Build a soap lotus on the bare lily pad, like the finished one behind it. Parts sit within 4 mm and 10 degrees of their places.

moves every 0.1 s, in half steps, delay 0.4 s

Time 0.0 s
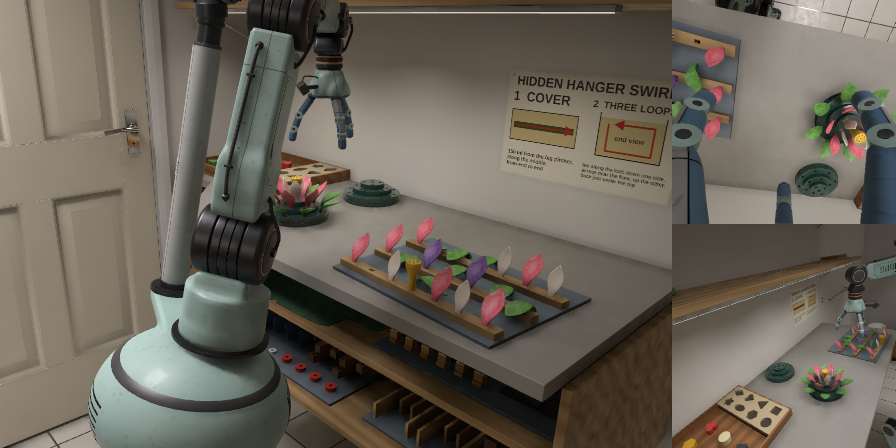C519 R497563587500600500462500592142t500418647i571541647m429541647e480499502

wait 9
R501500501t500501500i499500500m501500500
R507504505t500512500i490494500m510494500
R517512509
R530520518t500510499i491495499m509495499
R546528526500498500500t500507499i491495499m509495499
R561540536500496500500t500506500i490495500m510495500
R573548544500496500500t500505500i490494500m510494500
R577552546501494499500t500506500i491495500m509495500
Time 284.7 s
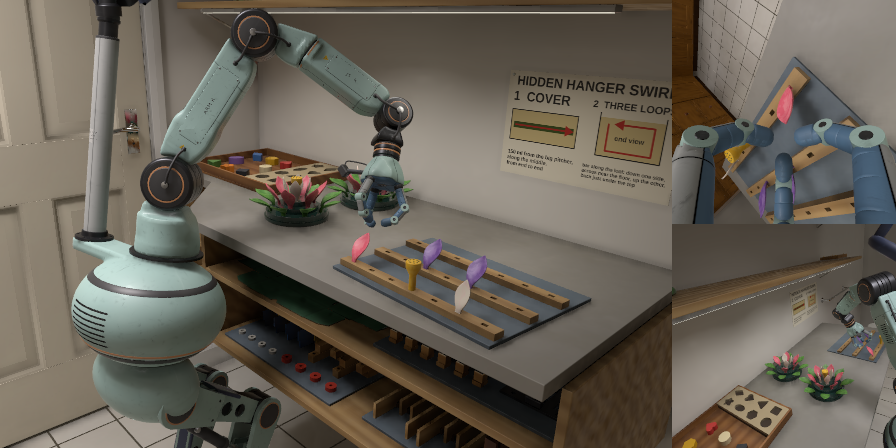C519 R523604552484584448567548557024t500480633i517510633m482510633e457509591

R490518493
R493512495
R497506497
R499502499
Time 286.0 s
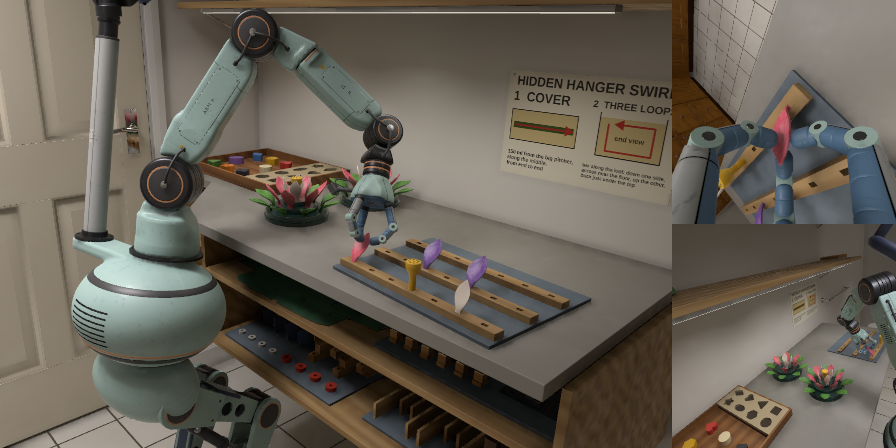C519 R518613548485585449568547557014t500485633i513507633m487508633e458509590

Rt500502498i497498497m503497496
Rt500504496i495497495m505496494
R500498500m505497496
R501496501i496497497m504496497
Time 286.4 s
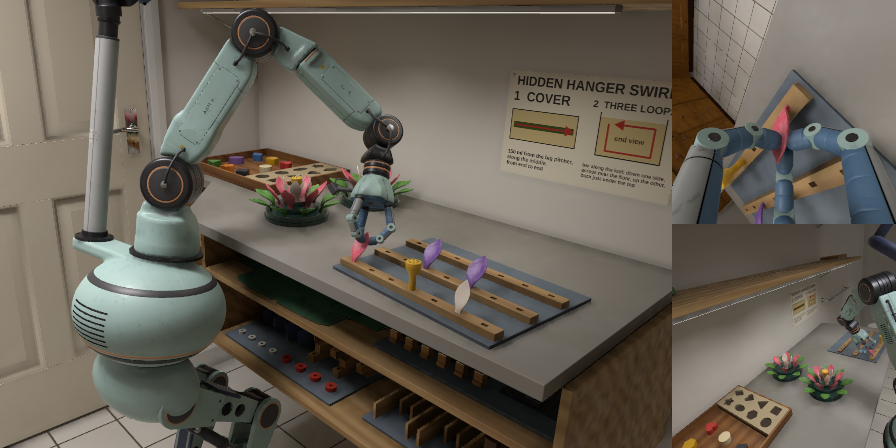C519 R518613548485585449568547557005t500489633i509505633m492505634e458509590

R501490501
R500484500t500504498
R500478500
R501476501
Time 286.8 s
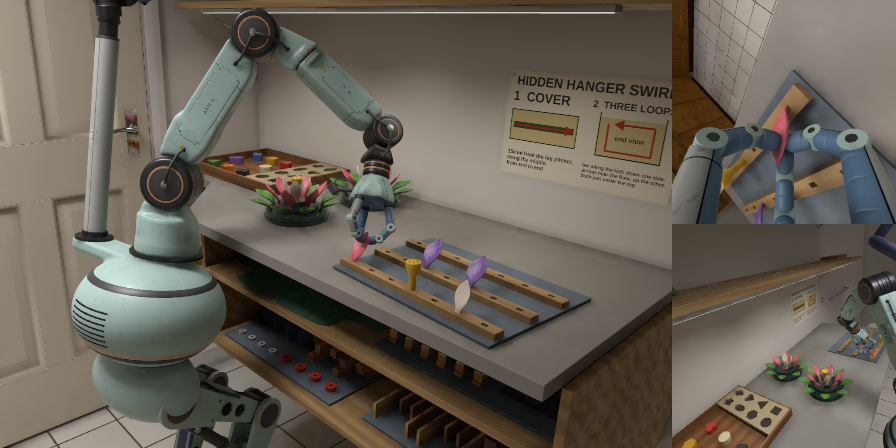C519 R518613548484585449568547557004t500489632i507505632m493505632e458509590

R500480500
Rt500505497i498496498
hold
hold
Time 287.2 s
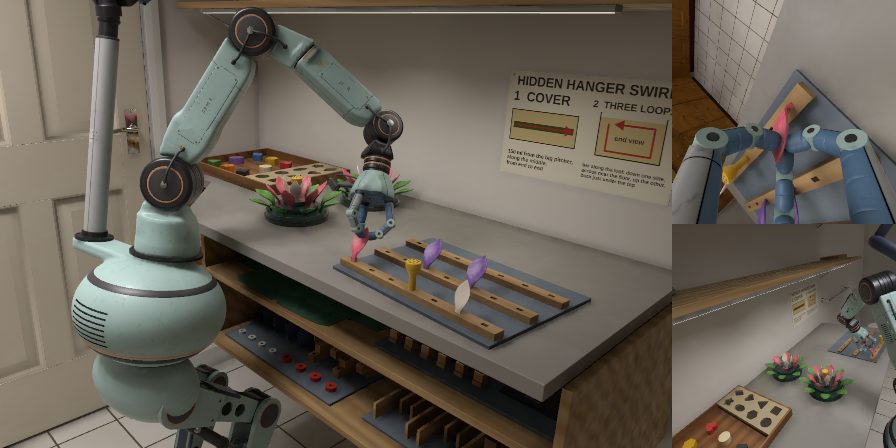C519 R518610548485585449568547557003t500488632i507505632m493505632e456508590

R501486501
R501472504
R498468515500498500500
R497470532
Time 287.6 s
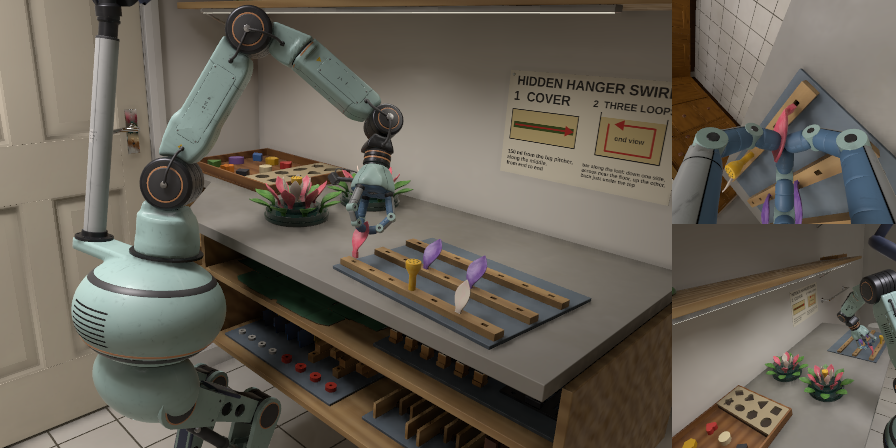C519 R518608548485585449567547557003t500488633i507505632m493505632e455508590

R496470561501494501500
R494472587503490500500
R491476609504484499500i499496498m502495498
R491476620504476499500
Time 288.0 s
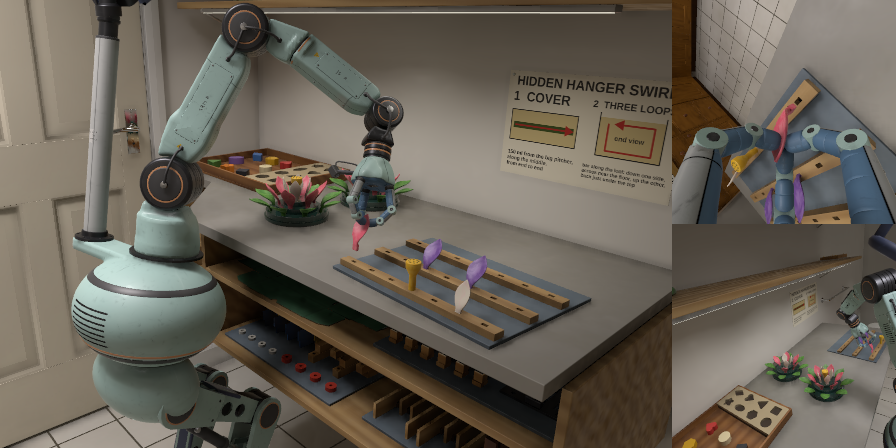C519 R518602551485585449567547558003t500488633i507505632m493505632e451506592

R491478623504472499500
R489480627504470499500
R491482626503470500500
R492484627503470500500
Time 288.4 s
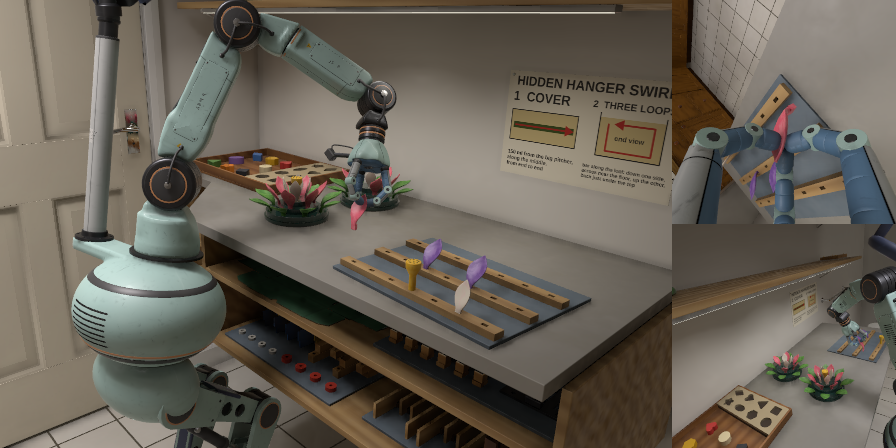C519 R517596571491586449561545565003t500488633i507505632m493505632e444503597

R492484627503470500500
R490484628501470499500
R491486626499470499500
R490488628499470499500
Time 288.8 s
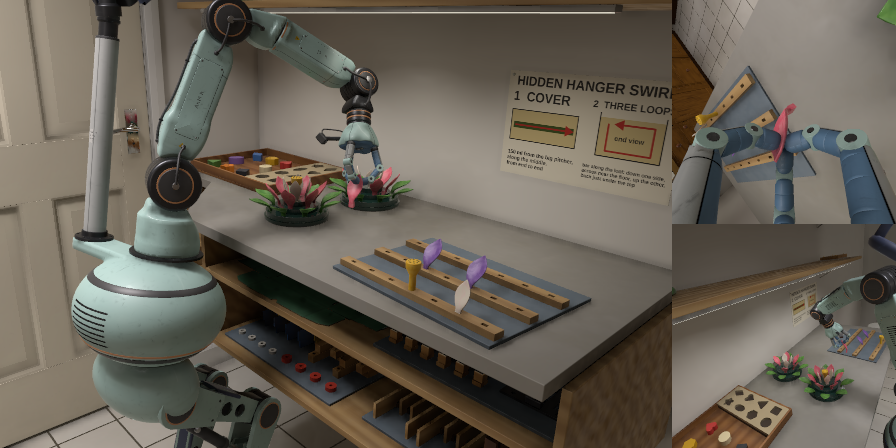C519 R515592599503586450545544578003t500488633i507505632m493505632e439503602

R492490630499470499500
R492490630496468498500
R490490628496468498500
R492492627496470498500
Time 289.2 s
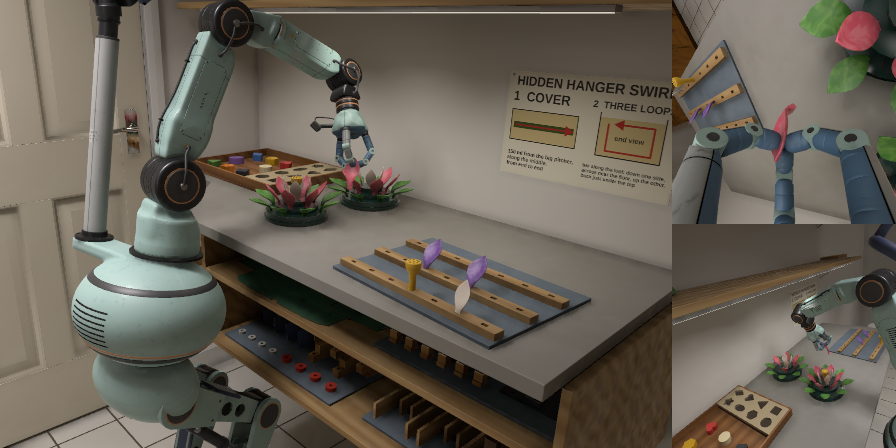C519 R513588627515586451527544586003t500488633i507505632m493505632e439505609

R493494629494472497500
R495498627492472497500
R498504616494476497500
R504512602496482498500
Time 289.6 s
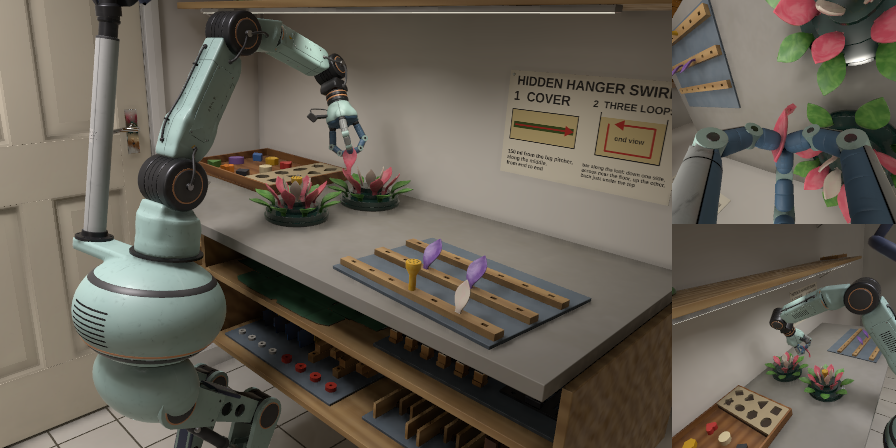C519 R512586652526584453509546588003t500488633i507505632m493504632e441509618

R512522578496488498500t500506496i499496499
R522534550499492499500
R533548527
R539558510
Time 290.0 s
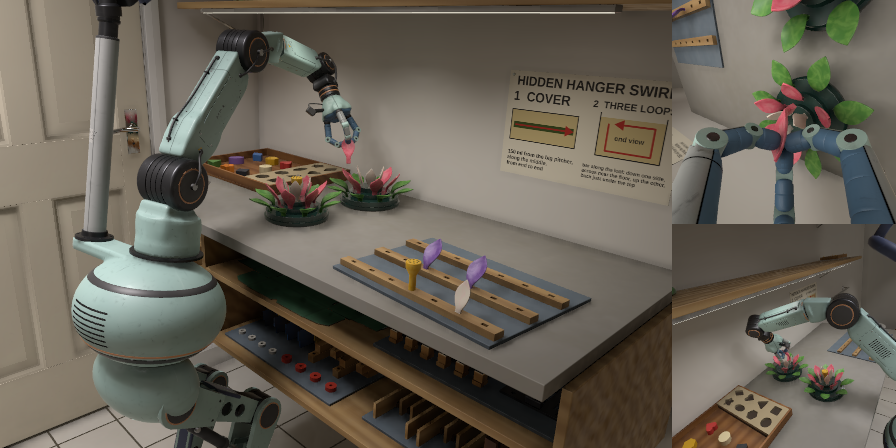C519 R511585679536581455492551586003t500488633i507505632m493504632e444520633

R537554502
R530540500
R520528498
R511516498
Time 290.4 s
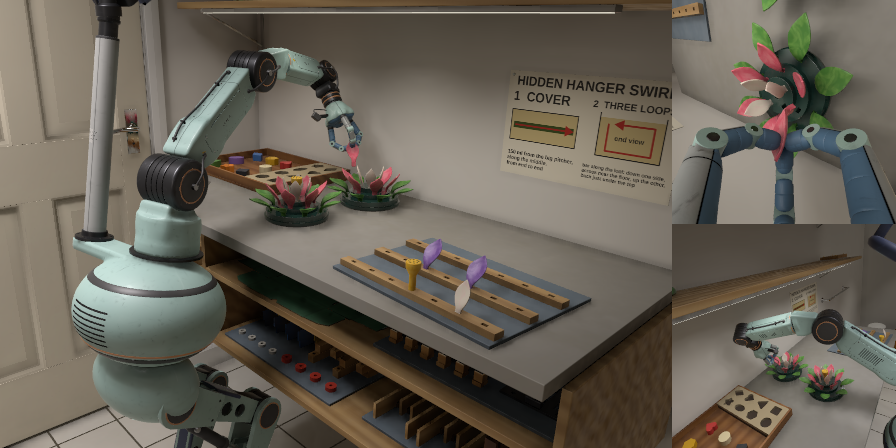C519 R517594691540580456487553584004t500488633i508505632m493505633e450535645

hold
hold
R500500500
hold
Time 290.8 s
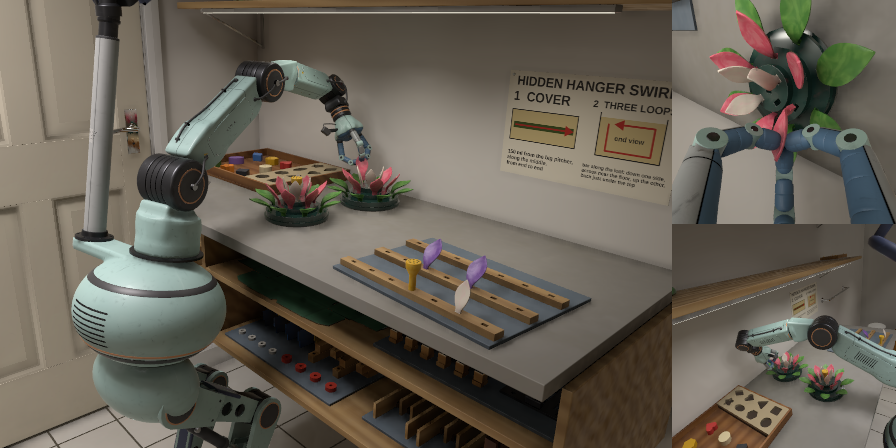C519 R522602691540581456487552584004t500488633i508505632m493505633e452538646

hold
R501504501499500501500
R504508502499502501500
R506510503500502503500
R504508502500502503500
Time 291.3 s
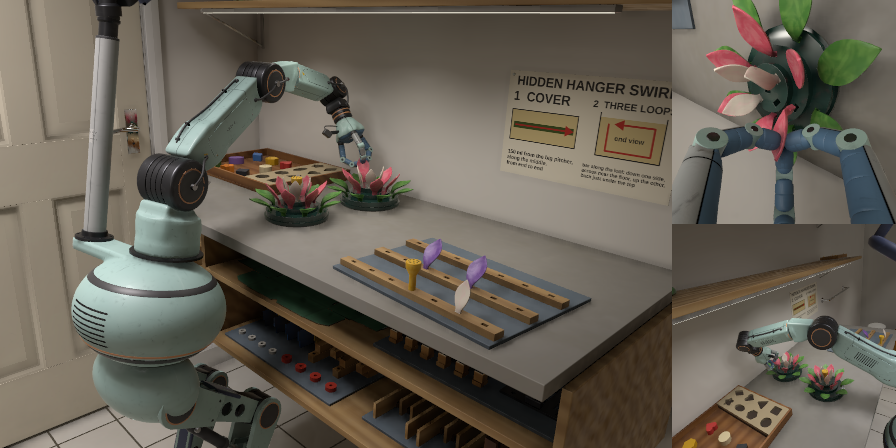C519 R523603691540581456487552584004t500488633i508505633m493505633e452539646

R506508500
R506508500
R506508500
R504508499
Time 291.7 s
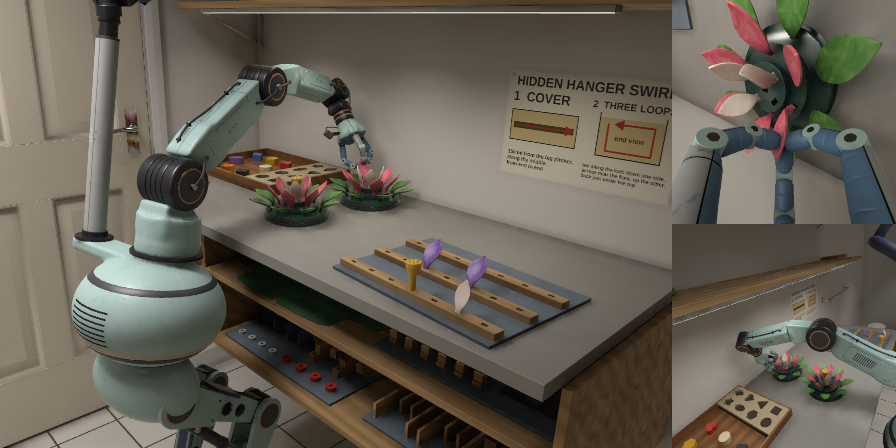C519 R524604692538581455487552584004t500488633i508505633m493505633e453541647

R501508499
R500508500
R500508500
R500510500
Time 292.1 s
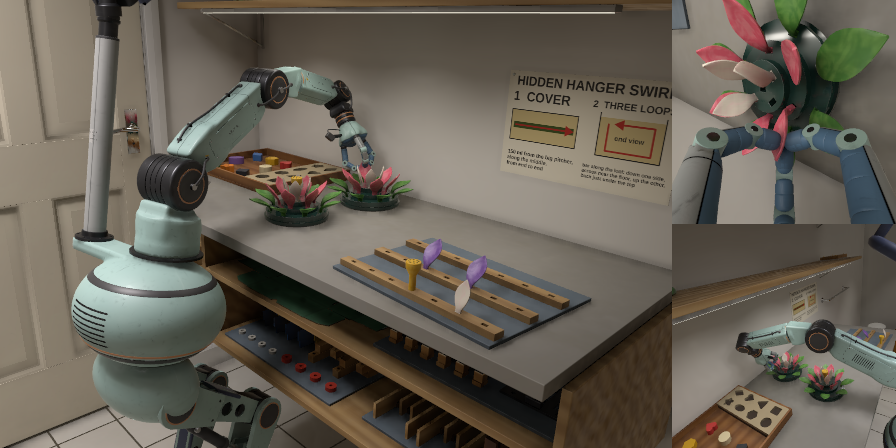C519 R525606692538581455488553584004t500488633i508505633m493505633e454543647

R500510500
R500510500
R500510500
R500500500
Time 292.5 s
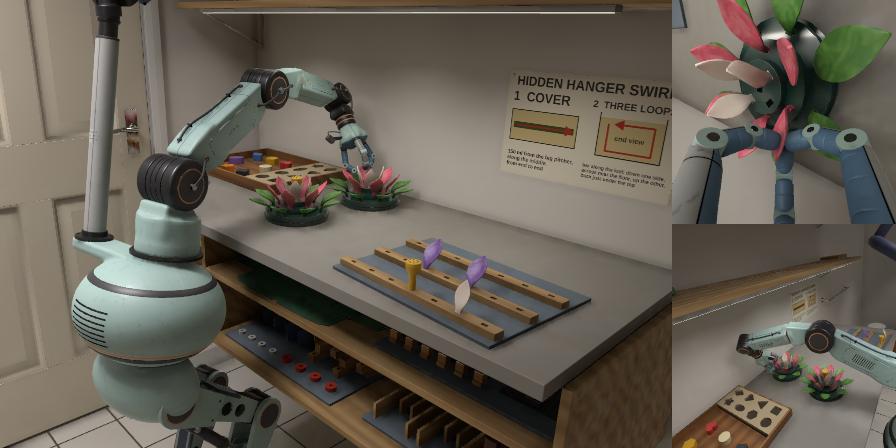C519 R525608691538581455488553584004t500488633i508505633m493504633e455543647

hold
hold
hold
hold
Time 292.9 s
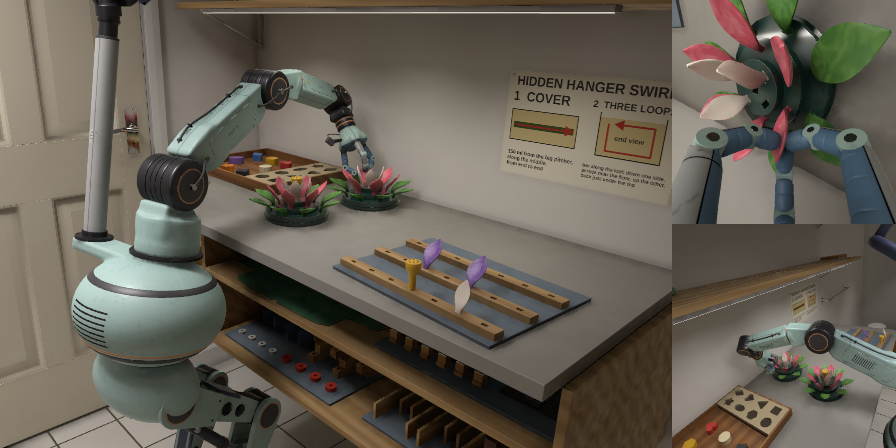C519 R525609692538581455488553584004t500488633i508505633m493505633e455544648

hold
Ri498496497m501496498
Rt500503498i499498499m500498499
R499500499t500499500i501500500m499500500
Rt500497500i502501500m498501500
Rt500497500i503502500m497502500
Rm498501500
Rt500501500i502501500m497502500
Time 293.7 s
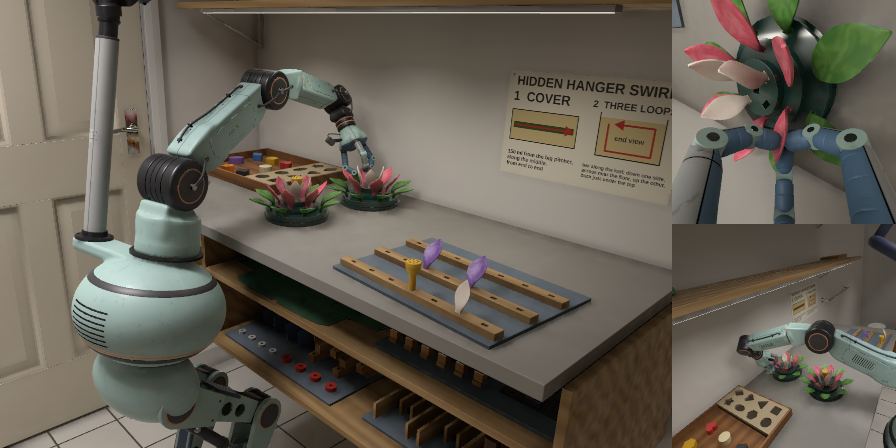C519 R525609691538581455488553584004t500488633i508505633m493505633e455543648

Rt500501500m498501500
hold
R500496500
R497494503
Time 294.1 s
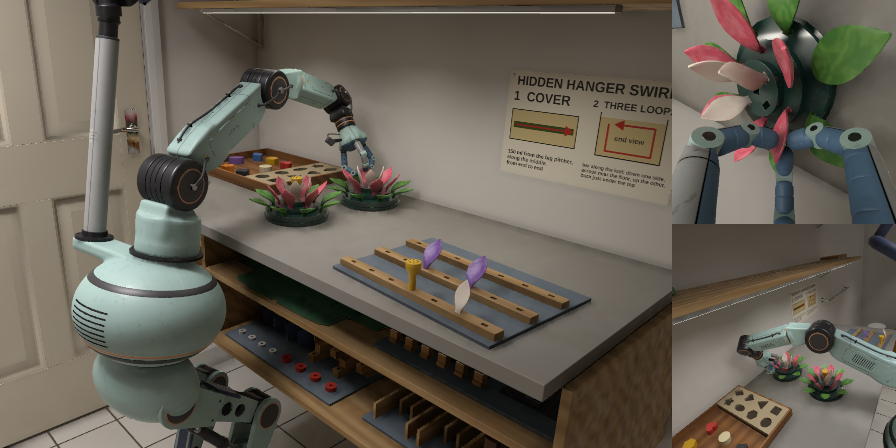C519 R525609691538581455488553584010t500485633i511506633m490506633e455543647

R494490505
R491484508
R491480511
R491480511
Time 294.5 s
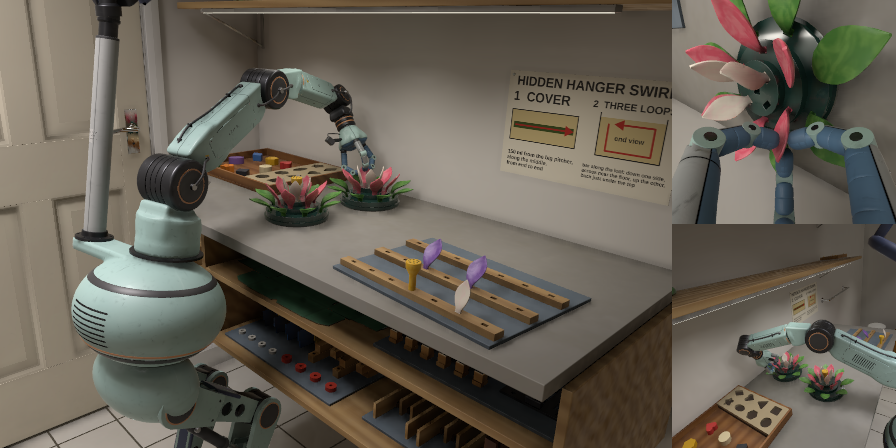C519 R525609691538581455488553584011t500486633i511506633m489507633e455543647

R493480501
R495474491t500499500i501501500m499500500
R500472476t500494500i506503500m494503500
R506472459500502500500
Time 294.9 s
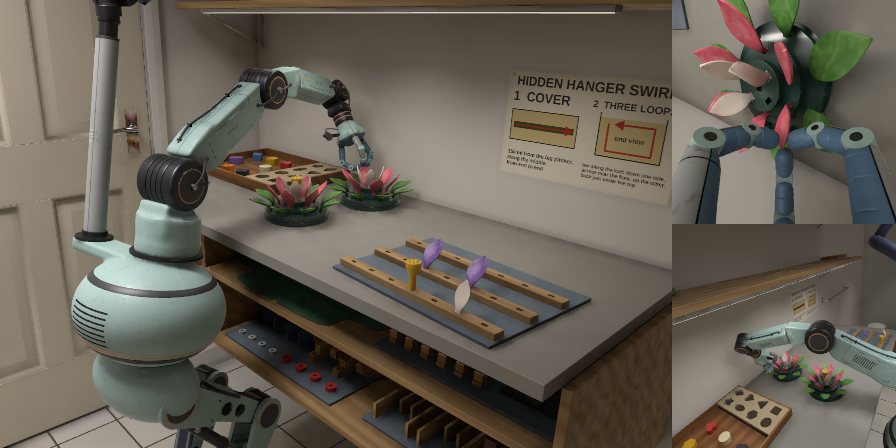C519 R523605693538581455488553584011t500486633i511506633m489507633e454543648

R513470437503506500500
R518466413504508499500
R521462393507512499500i501501500
R525462385509516498500
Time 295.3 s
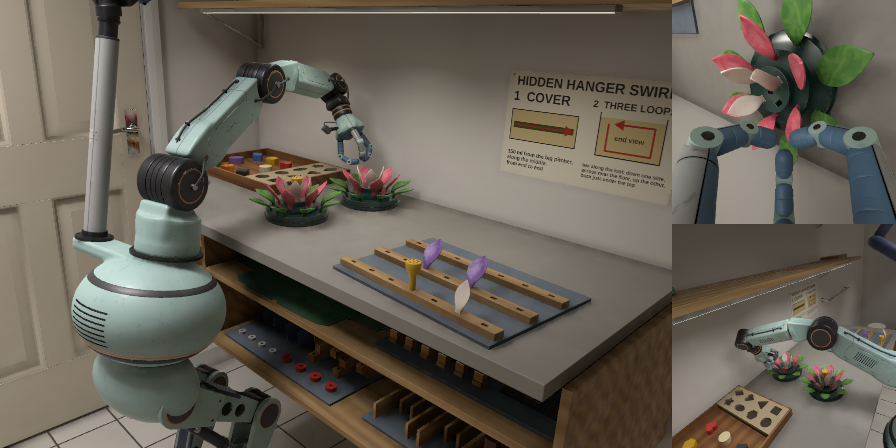C519 R522600690538581455488553584018t500483633i514508633m486508633e452539646

R528466382510518496500
R528470379510518496500
R525472379509520498500
R526474378509520498500
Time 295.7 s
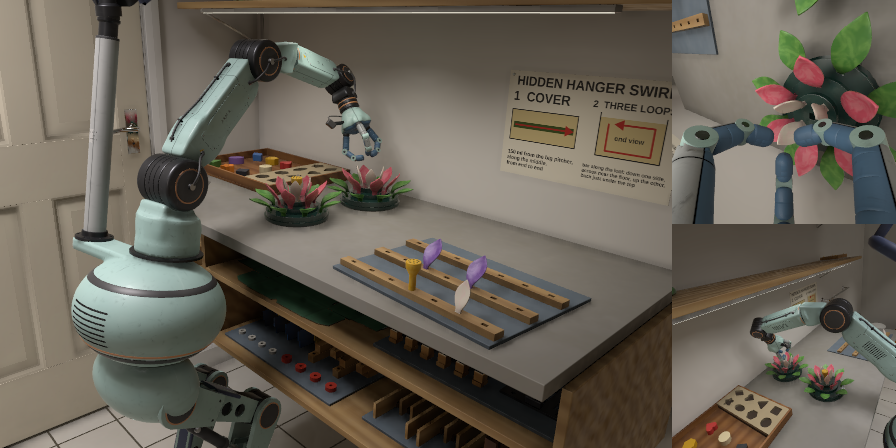C519 R527591667535583456496548588024t500480633i517510633m483510633e450521629

R528478379509520498500
R528482379509518498500
R528486379509518498500
R528486377509520498500
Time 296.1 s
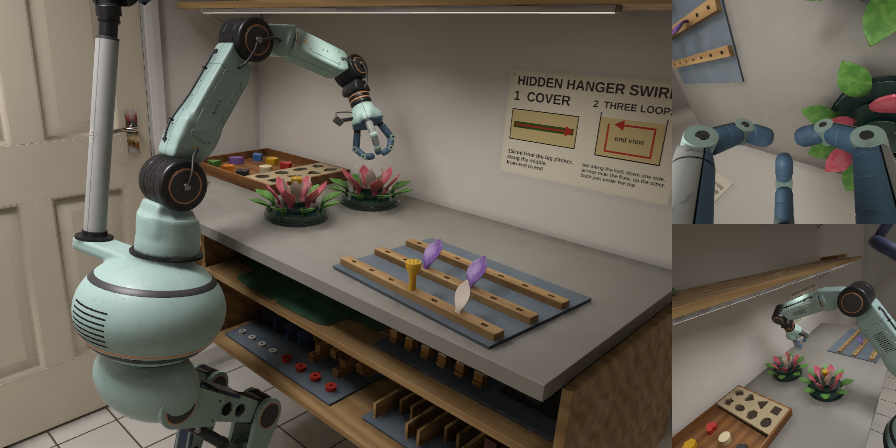C519 R532586643531585458509542590024t500480633i517510633m483510633e448512617

R528488377506520497500
R528492377506520497500
R528496377506520497500
R528498377506520497500
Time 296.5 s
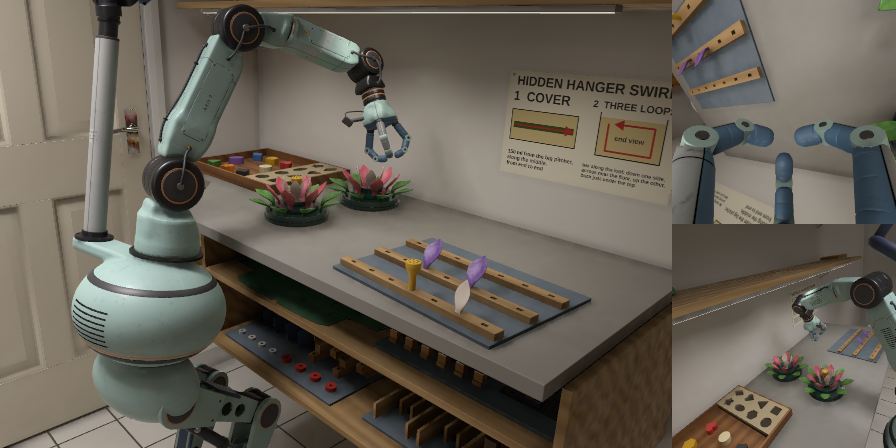C519 R538582616527588460522535591024t500480633i517510633m483510633e445506606

R526500378506520497500
R528502377507520496500
R529506375506520497500
R529508378506520497500
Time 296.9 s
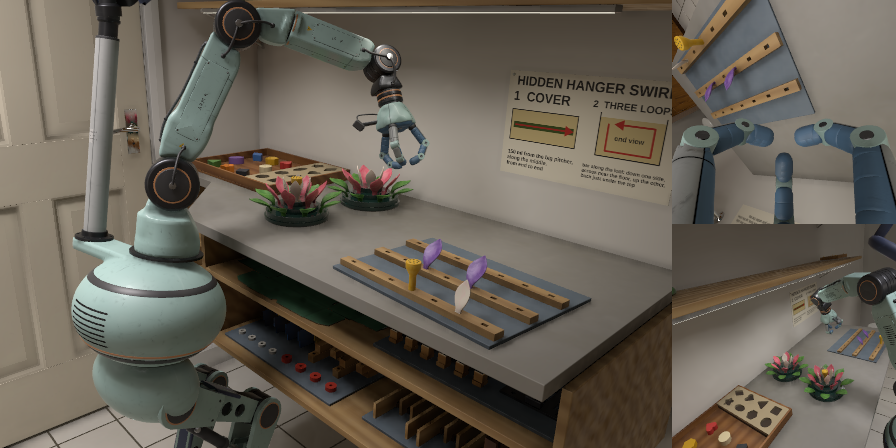C519 R544581586522590461538529588024t500480633i517510633m483510633e446505597

R529510378506520497500
R528512377504520499500
R528518377504520499500
R528522377506520497500
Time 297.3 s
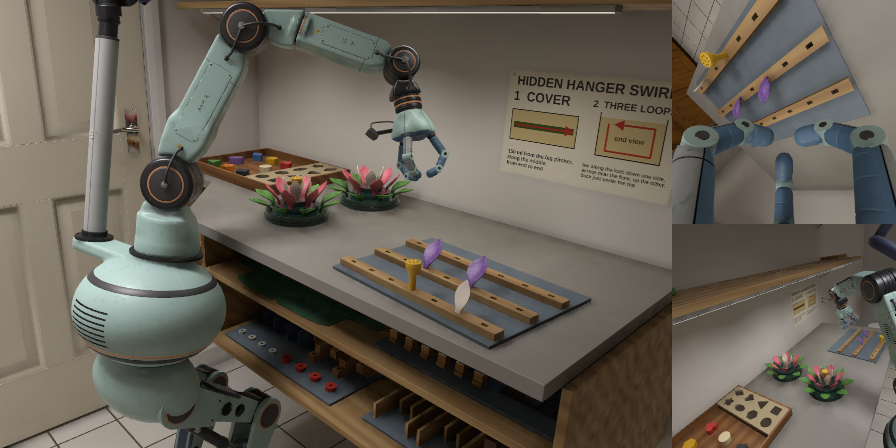C519 R549582561518591463550524583024t500480633i517510633m483510633e452506592

R526524378504520499500
R526526381503520497500
R528530382503518497500
R525534385503516497500
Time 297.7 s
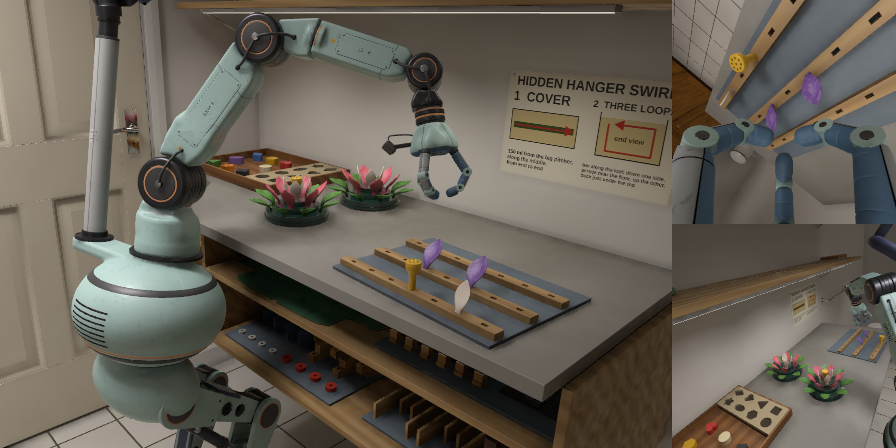C519 R556586531513593466564518574024t500480633i517510633m483510633e466514578

R521534399501510499500
R515532421500506500500
R508532447
R503532468
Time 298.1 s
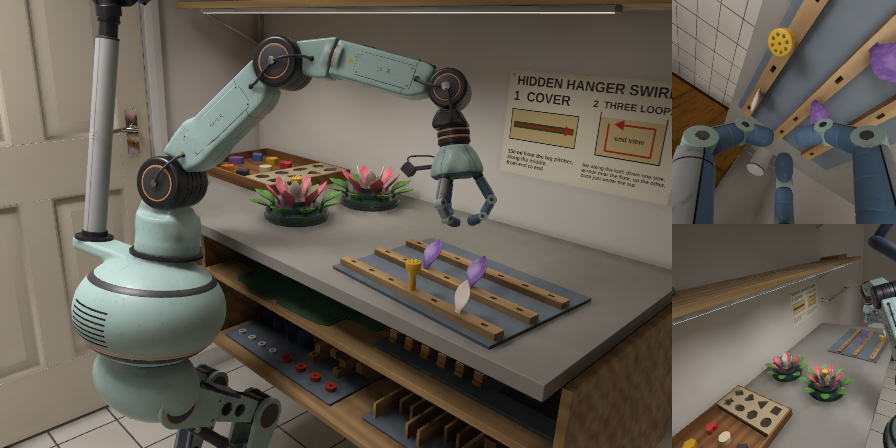C519 R561591508509594467573516566024t500480633i517510633m483510633e474522566

R498526483
R496518493
R499508499
R500504500
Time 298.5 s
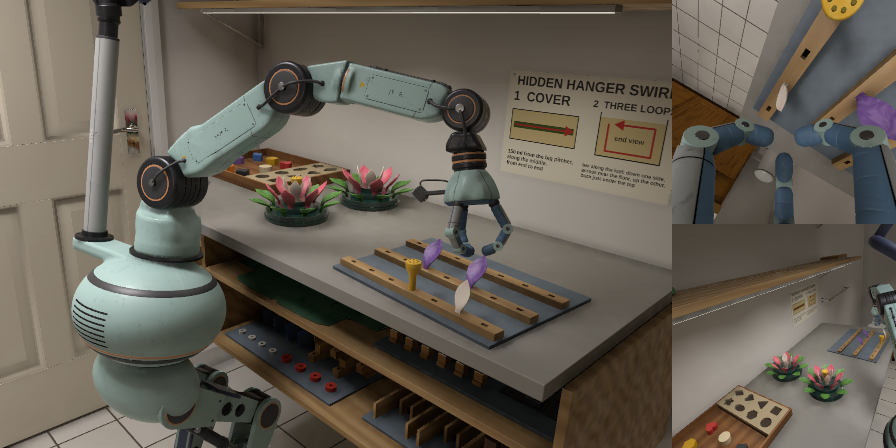C519 R563598492508594468576515563024t500480633i517510633m483510633e481534554

hold
hold
R499502499
R493514495500500497500
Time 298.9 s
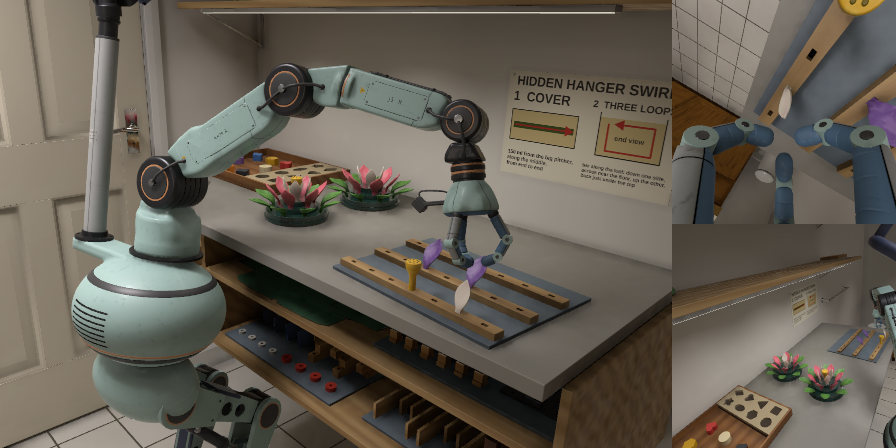C519 R563602491508594467576515563024t500480633i517510633m483510633e482535553

R489530494
R488538492501500499500
R490536493
R495530494
R496522496
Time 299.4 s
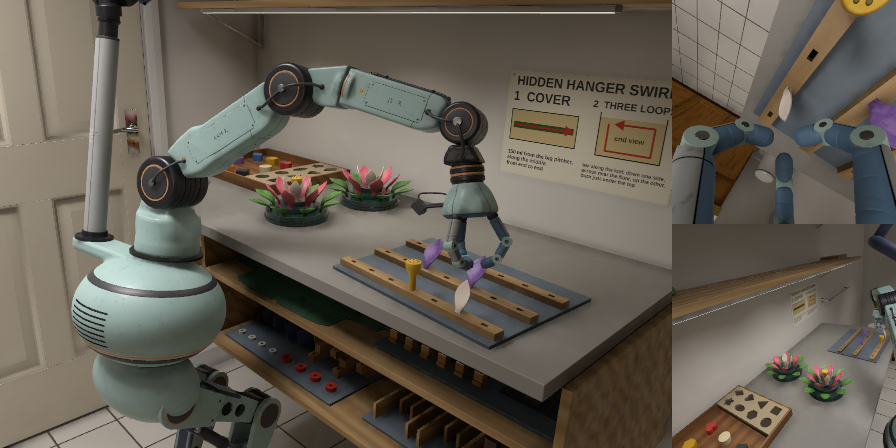C519 R562603490509594467576515563024t500480633i517510633m483510633e481534553

R497514497
hold
R499502501
Rt500505500i496497500m504497500
